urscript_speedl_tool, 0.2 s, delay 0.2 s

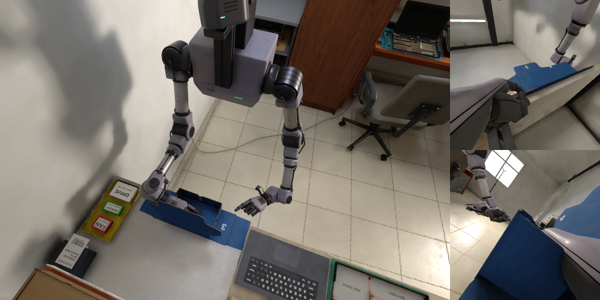R -155 1116 366, 37 91 -19, 83 -41 -37, 0, tips 33 78 94, 26 109 122, 5 40 64, -11 37 59, -27 36 54. L 93 1166 385, -76 35 -55, 28 94 21, 0, tips 32 -78 95, 26 -111 121, 5 -40 64, -11 -37 59, -27 -36 55. Base. Camera 1921, 1 84 54, 100 -1 0

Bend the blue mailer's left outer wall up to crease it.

speedl(in_tool([0.000, 0.000, 0.000, 0.00, 0.00, 0.00]), a=5) # right
rq_move(255) # right
set_thumb([0.000, 0.000, 0.000]) # right
set_index([0.000, 0.000, 0.000]) # right
set_middle([0.000, 0.000, 0.000]) # right
set_ring([0.000, 0.000, 0.000]) # right
set_little([0.000, 0.000, 0.000]) # right
speedl(in_tool([-0.032, -0.067, 0.017, -0.09, 0.03, 0.03]), a=5) # left
rq_move(255) # left
set_thumb([0.000, 0.000, 0.000]) # left
set_index([0.000, 0.000, 0.000]) # left
set_middle([0.000, 0.000, 0.000]) # left
set_ring([0.000, 0.000, 0.000]) # left
set_little([0.000, 0.000, 0.000]) # left
set_base([0.000, 0.000, 0.00])
